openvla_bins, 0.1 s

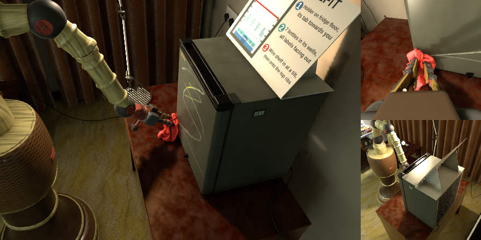R -49 9 1329, 61 21 77, 54 60 -59, 15. Base. Camera 1780, 5 -72 -69

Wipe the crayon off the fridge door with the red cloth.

128 128 128 128 128 128 16 128 128 128
